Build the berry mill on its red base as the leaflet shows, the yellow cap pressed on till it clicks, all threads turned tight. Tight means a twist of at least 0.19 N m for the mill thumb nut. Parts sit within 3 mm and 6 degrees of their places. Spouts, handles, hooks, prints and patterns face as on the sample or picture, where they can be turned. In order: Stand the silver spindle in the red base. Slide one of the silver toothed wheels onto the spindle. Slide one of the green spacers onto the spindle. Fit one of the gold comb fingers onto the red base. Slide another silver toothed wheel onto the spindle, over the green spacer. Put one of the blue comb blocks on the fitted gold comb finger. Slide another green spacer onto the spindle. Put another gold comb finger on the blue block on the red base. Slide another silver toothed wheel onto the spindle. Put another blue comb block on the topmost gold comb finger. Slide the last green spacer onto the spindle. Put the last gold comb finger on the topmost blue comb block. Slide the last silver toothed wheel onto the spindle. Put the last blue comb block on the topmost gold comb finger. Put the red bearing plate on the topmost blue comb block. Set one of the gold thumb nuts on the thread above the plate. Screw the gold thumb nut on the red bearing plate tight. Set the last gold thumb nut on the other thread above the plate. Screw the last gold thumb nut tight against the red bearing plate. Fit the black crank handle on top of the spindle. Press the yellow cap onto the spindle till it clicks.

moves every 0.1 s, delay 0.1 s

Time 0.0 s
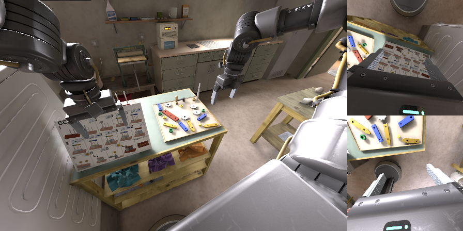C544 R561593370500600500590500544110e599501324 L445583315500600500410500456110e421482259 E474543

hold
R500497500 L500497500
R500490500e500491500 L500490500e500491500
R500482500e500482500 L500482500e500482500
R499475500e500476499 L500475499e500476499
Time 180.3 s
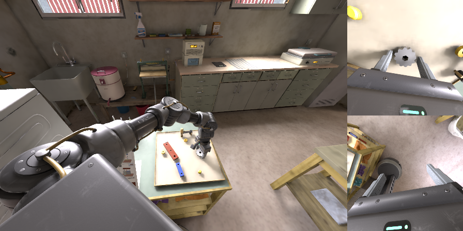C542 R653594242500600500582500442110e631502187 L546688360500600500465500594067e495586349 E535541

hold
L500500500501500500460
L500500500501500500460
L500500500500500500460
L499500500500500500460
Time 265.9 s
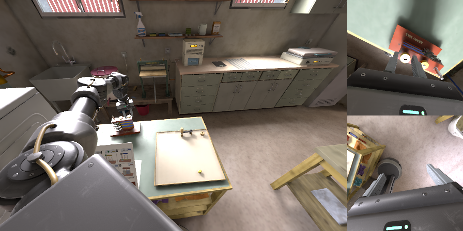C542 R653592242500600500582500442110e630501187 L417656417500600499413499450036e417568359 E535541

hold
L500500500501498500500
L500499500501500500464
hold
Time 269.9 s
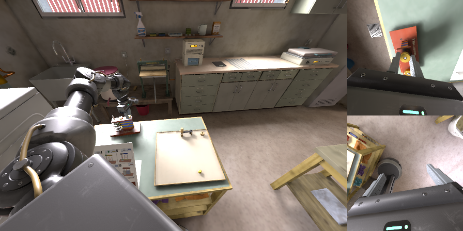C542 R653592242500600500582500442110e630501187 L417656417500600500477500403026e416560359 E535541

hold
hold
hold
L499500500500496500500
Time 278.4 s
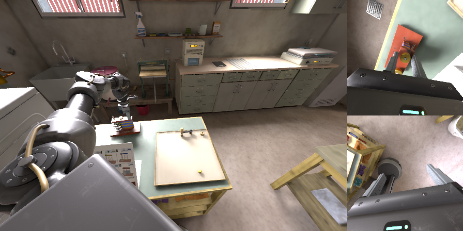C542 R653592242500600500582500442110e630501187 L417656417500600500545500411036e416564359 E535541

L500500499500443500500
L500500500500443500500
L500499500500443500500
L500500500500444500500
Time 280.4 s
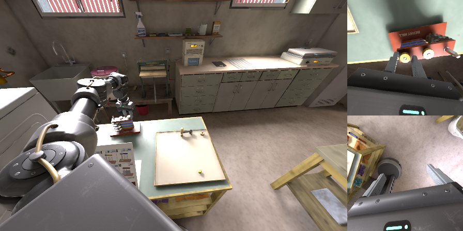C542 R653592242500600500582500442110e630501187 L417656417500600500402500522036e417569359 E535541

L500500499500443500500
L500499500500448500500
L499500499500467500500
L500500499500488500500
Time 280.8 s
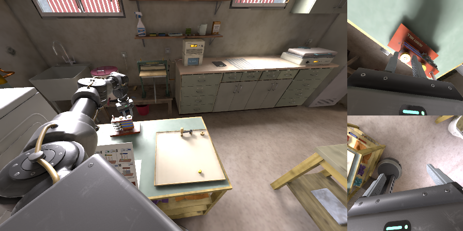C542 R653592242500600500582500442110e630501187 L417656417500600500418499443036e418569359 E535541

hold
L500500500500500500464
hold
hold
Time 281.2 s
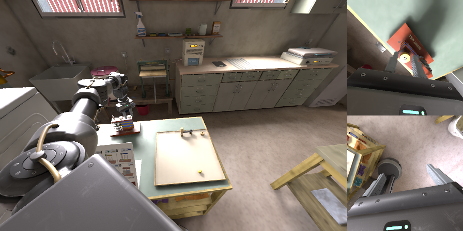C542 R653592242500600500582500442110e630501187 L417656417500600499431499428036e418570359 E535541

hold
L500500500500504500500
L500500500500523500500
L500500500500544500500
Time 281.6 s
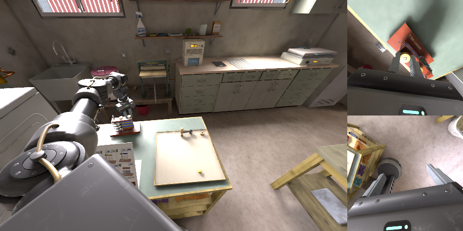C542 R653592242500600500582500442110e630501187 L417656417500600499429499429025e418570359 E535541

L500500500500554500500
L500500500500556500500
L500500500500556500500e497491499
L500500500500556500500
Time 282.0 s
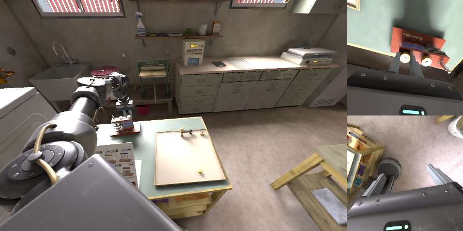C542 R653592242500600500582500442110e630501187 L417656417499600500400499492025e417568359 E535541

L500500500500556500500
L500500500500556500500
L500500500500556500500
L500500500500557500500
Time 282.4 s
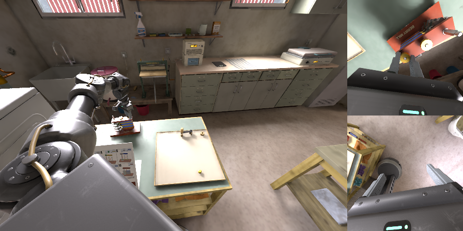C542 R653593242500600500582500442110e630501187 L417656417500600500426499568025e416565359 E535541

L500500500500557500500
L500500500500557500500
L500500500500556500500e501500502
L500500500500557500500
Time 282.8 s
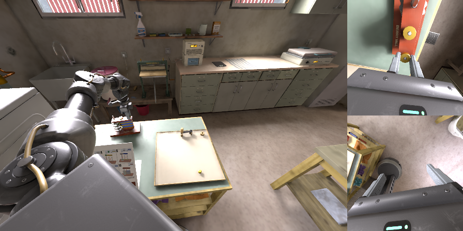C542 R653593242500600500582500442110e630501187 L417656417500600501500499600025e415563359 E535541

L500500500500556500500e500500500
L500500500500556500500
L500500500500556500500e500502500
L500500500500556501500
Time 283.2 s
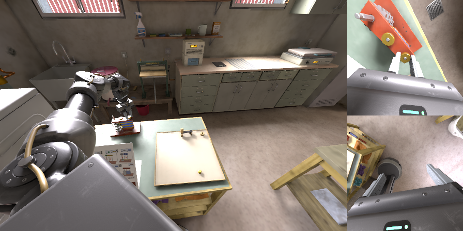C542 R653593242500600500582500442110e631501187 L417657417500600500573499568025e415563359 E535541

L500500501500557500500e502501502
L500500501500556500500e503502501
L500500501500556500500
L500500501500557500500e501500501
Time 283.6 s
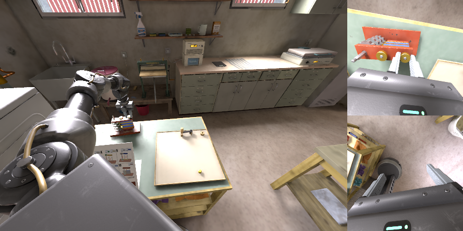C542 R653592242500600500582500442110e630501187 L417656417501600500600499493025e416563359 E535541

Re500501500 L500500500501557500500e498502500
L500500500501557500500
L500500500500556500500e502500500
L500500500500557500500
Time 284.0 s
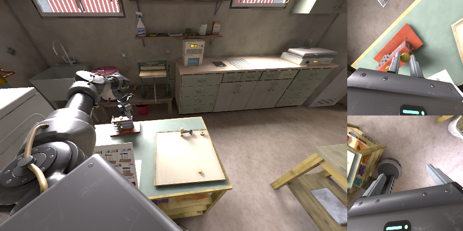C542 R653593242500600500582500442110e630501187 L417657416501600500563499422025e416563359 E535541

L500500500500556500500
L500500500500552500500
L500500500500533500500
L500500500500514500500
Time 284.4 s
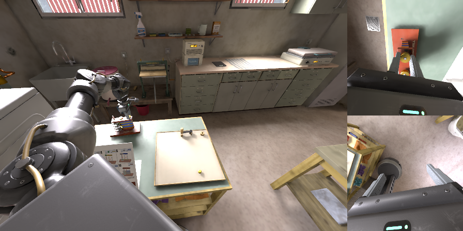C542 R653593242500600500582500442110e630501187 L417657417500600499497499400025e416561359 E535541

hold
hold
L500500500500499500510
hold
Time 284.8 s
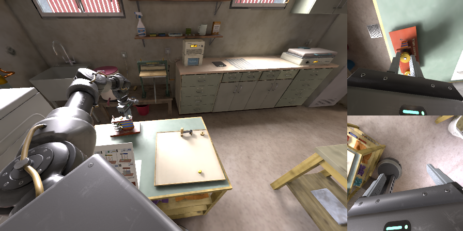C542 R653593242500600500582500442110e630501187 L417657417500600499476499403025e417561359 E535541

hold
hold
L500500500500496500500
L500500500500477500500
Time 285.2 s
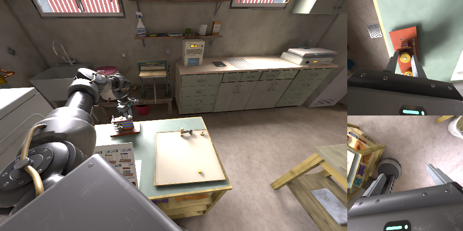C542 R653593242500600500582500442110e630501187 L417657417500600499476499403035e417561359 E535541

L500500500500457500500
L500500500500446500500
L500500500500444500500
L500500500500444500500
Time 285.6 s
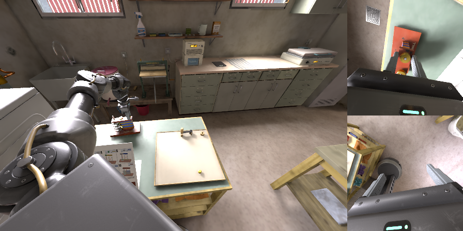C542 R653593242500600500582500442110e630501187 L417657417500600500528499404035e417563359 E535541

L500499500500444500500
L500500500500444500500
L500500500500444501500
L500500500500444501500
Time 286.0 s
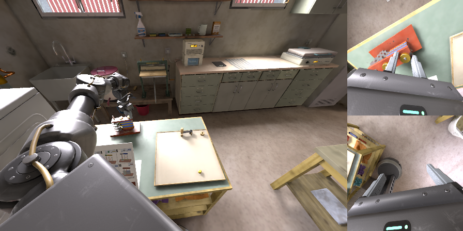C542 R653593242500600500582500442110e630501187 L417657417501600500589499455035e416566359 E535541

L500500500500444500500
L500500499500444500500
L500500500500444500500
L500500500500444500500e500499500
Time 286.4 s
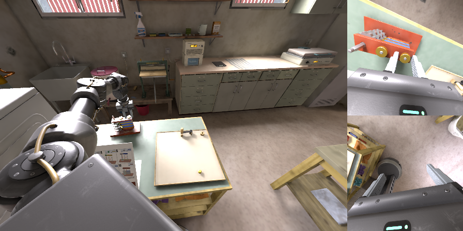C542 R653593242500600500582500442110e630501187 L417657417500600500594500535035e417569359 E535541

L500500500500444500500
L500499499500444500500e499500501
L500500499500444500500e499499500
L500500500500444500500
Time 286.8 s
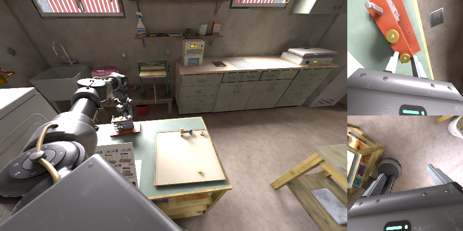C542 R653593242500600500582500442110e630501187 L417657417500600500538500592035e417570359 E535541

L500500500500444500500e501499500
L500500500500443500500
L501499500500444500500e500499500
L500500499500444500500
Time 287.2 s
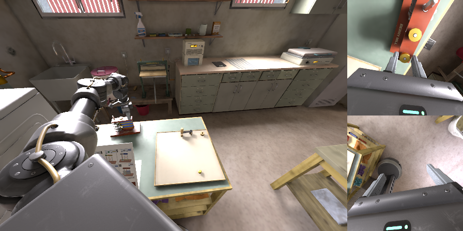C542 R653593242500600500582500442110e631501187 L417657417500600500459500591035e417570359 E535541

L500500499500444500500e499498500
L500500500500443500500
L500499500500443500500e502500501
L500500499500444500500
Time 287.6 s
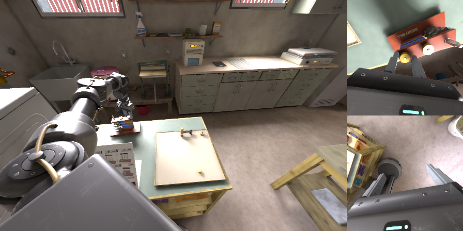C542 R653593242500600500582500442110e630501187 L418657417500600500405500532035e417569359 E535541

L500500500500444500500e500498500
L500500500500444500500
L500499500500448500500
L500500499500466500500
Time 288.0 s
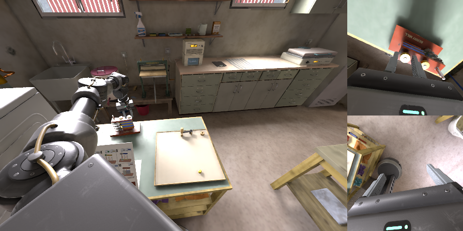C542 R653592242500600500582500442110e630501187 L417656417500600500412499453035e418569359 E535541

L500500500500486500500
L500500500
L500500500500500500465
hold
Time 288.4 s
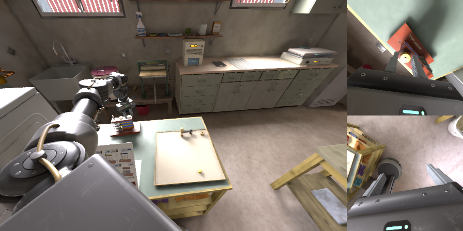C542 R653592242500600500582500442110e630501187 L418656417500600499431499428035e418570359 E535541

hold
hold
hold
hold
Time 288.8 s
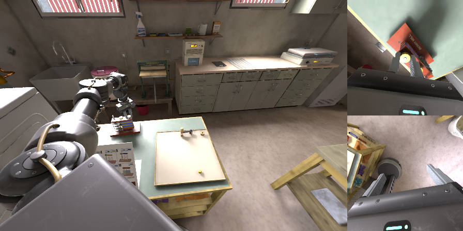C542 R653592242500600500582500442110e630501187 L417656417500600499431499428026e419570359 E535541

L500500500500504499500
L500500500500523499500
L500500500500544499500
L500500500500555499500
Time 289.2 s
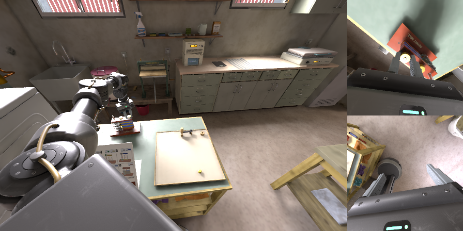C542 R653592242500600500582500442110e630501187 L417656417500600499422499438026e418570359 E535541

L500500500500556499500e496490499
L500500500500556499500
L500500500500556499500
L500500500500556499500
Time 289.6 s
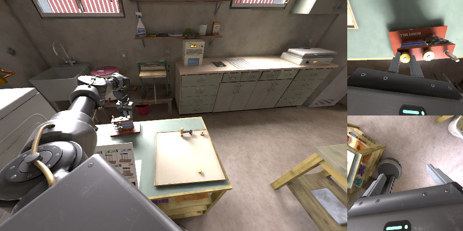C542 R653593242500600500582500442110e630501187 L417657417499600500403499524026e417567359 E535541

L500500500500556500500
L500500500500557500500
L500500500499556500500
L500500500499557500500
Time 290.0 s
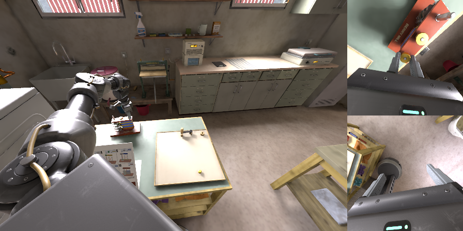C542 R653593242500600500582500442110e630501187 L417657417499600501451499587026e416564359 E535541

L500500500499556500500e502498500
L500500500499556500500
L500500500499556500500e503502500
L500500500499556500500
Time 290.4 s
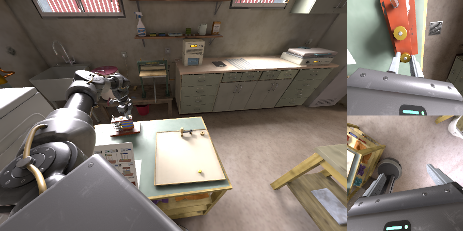C542 R653592242500600500582500442110e630501187 L417656417500600501531499595026e415562359 E535541

L500500500500556500500e501502502
L500500501500557500500
L500500501500557501500e502500501
L500500501500557501500
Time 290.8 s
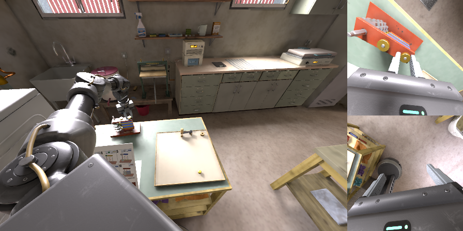C542 R653594242500600500582500442110e631502187 L417658417501600500591499542026e416564359 E535541

L500500501500556501500e501501500
L500500501500557501500
L500500501500556501500e502501500
L500500501500556501500
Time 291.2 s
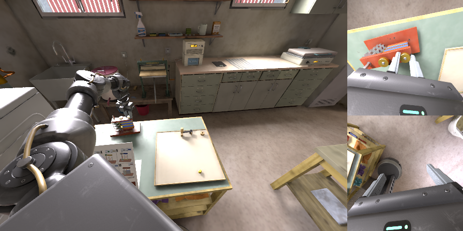C542 R653592242500600500582500442110e630501187 L418657417501600500596499472026e416562359 E535541

L500500501500557500500e502502501
L500500501501557500500e500502500
L500500501501557500500
L500500501501557500500
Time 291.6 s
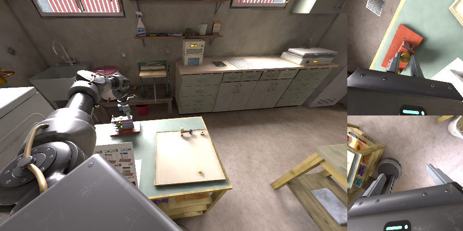C542 R653593242500600500582500442110e630502187 L417657417501600499536499407026e416564359 E535541

L500500501501553500500
R500499500 L500500500500484500500
hold
hold
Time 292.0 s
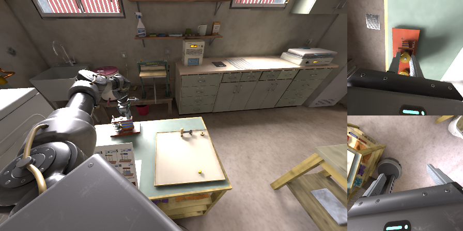C542 R653593242500600500582500442110e630501187 L417657417500600499503499400026e417563360 E535541

hold
hold
L500500500500507500500
L500500500500514500500
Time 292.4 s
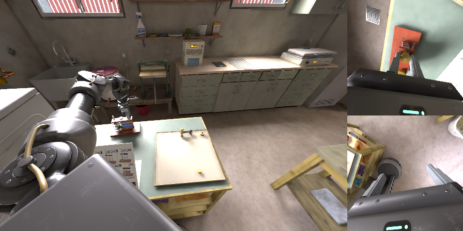C542 R653593242500600500582500442110e630501187 L417657417501600499519499402026e417563359 E535541

L500500500500511500500
L500500500500505500500
hold
hold
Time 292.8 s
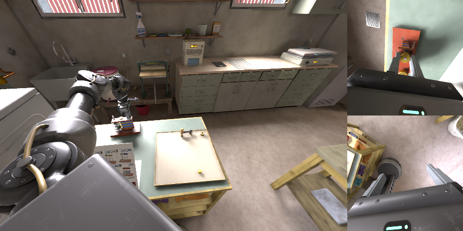C542 R653593242500600500582500442110e630501187 L417657417500600499508499400026e417563359 E535541

L500500500500500500500
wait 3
L500500500500500500510
hold
hold
R500500500
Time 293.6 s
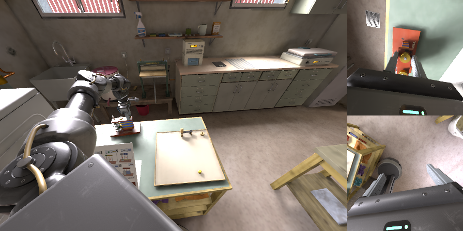C542 R653593242500600500582500442110e630501187 L417657417500600500508500400036e417563359 E535541

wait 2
L500493500500501500500
L501486500
L504484500
L509486499500499500485
